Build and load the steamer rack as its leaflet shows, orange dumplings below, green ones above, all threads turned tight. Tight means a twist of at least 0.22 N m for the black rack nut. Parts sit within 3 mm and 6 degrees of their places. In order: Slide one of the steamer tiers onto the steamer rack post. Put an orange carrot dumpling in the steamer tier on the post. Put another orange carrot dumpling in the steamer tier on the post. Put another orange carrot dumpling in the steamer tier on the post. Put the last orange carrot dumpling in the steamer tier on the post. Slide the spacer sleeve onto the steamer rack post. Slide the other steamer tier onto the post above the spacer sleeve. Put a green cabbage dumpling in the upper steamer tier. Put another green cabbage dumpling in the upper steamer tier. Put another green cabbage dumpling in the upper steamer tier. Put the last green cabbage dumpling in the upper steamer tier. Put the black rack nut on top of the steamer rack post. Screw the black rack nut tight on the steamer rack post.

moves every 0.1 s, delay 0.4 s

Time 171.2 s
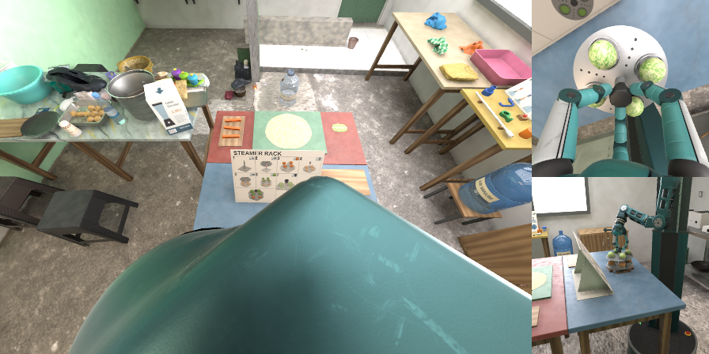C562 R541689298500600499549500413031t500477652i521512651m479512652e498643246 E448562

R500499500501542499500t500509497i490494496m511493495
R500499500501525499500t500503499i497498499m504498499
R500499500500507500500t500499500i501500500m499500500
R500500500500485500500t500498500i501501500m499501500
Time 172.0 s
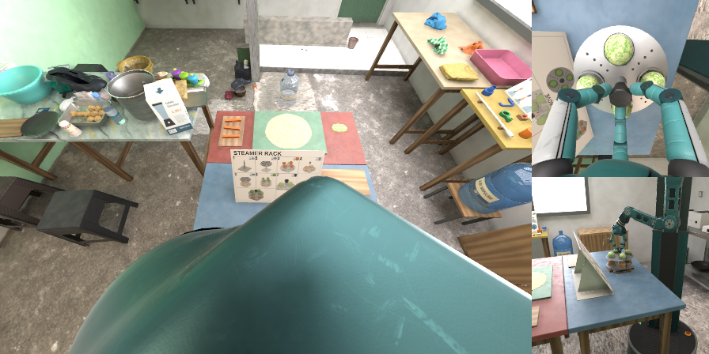C562 R541689298500600500448500415032t500476652i522512652m479512652e487644237 E448562

R500500500500447501500t500498500
R501500500500451501500m499501500
R501500500500457501500t500502500i499499501m502499500
R500500500500474501500t500504500i497498501m504498500
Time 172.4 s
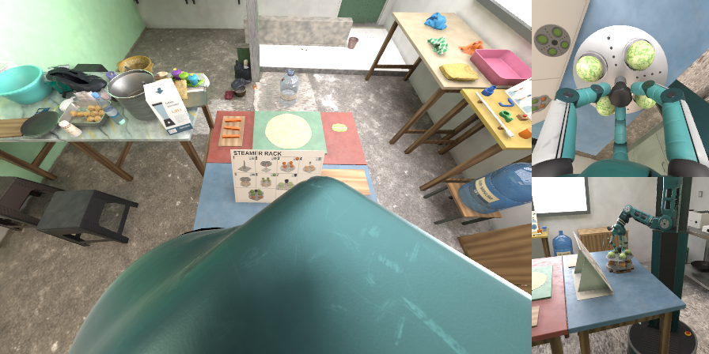C562 R541689298500600500504500400036t500474652i523513652m477513652e491644240 E448562

R500500500500494500500t500504500
R500500500499516500500t500505498i493496497m507496497
R499500500499533500500t500509496i488493494m513492494
R500500500500546500500i489494494m512493494
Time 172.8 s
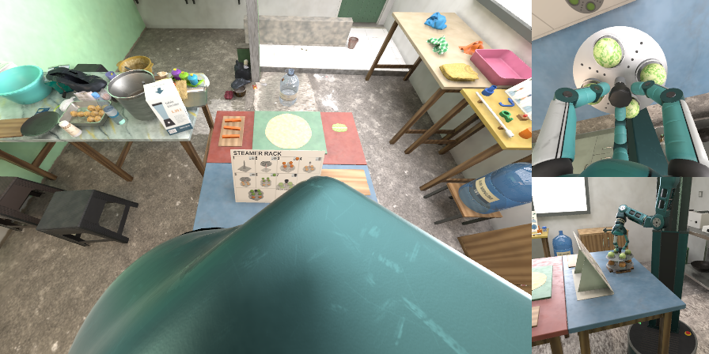C562 R541689298500600500572500430036t500474652i523513652m477513652e500643247 E448562

R499499500500552500500i490494495
R499499500500554500500t500509496i488493494m513492493
R499499500500553499500t500511496i486492493m516491492
R499499500501549499500t500512495i485491492m517490491
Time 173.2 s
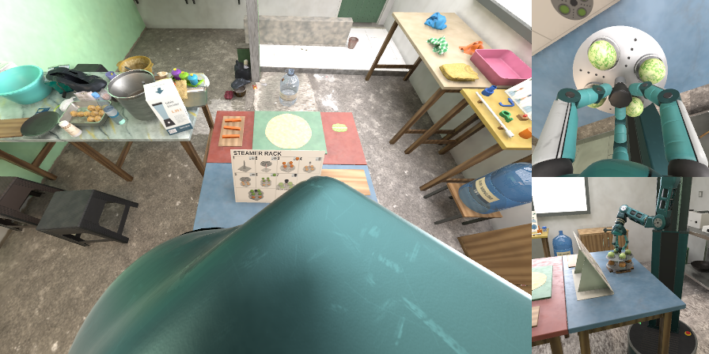C562 R541689298500600499549500413030t500477651i520512652m479512652e498643246 E448562

R499499500501543499500t500509496i488493494m513493494
R499499500500526499500t500503499i496498498m504497498
R499499500500507499500t500499500i501500500m499500500
R499499500500485500500t500499500i501501500m499501500
